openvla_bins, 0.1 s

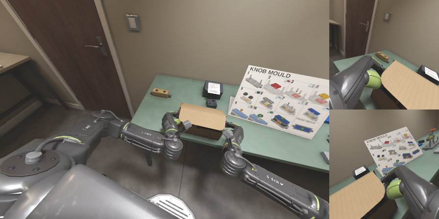R 286 77 602, -18 -29 94, 93 -35 7, 3, tips 17 34 125, 24 56 127, 6 48 123, -10 43 56, -22 42 51. L 73 35 642, 55 -15 82, 68 66 -33, 2, tips 18 -36 125, 25 -56 127, 6 -49 122, -10 -43 56, -22 -42 51. Base. Head 24 48. Camera 1422, 0 -67 -74

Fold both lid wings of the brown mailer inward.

128 128 128 128 128 128 5 129 125 129 129 131 129 128 130 129 128 128 128 128 128 128 128 128 128 128 128 128 2 129 132 129 128 125 129 128 127 128 128 128 128 128 128 128 128 128 128 128 128
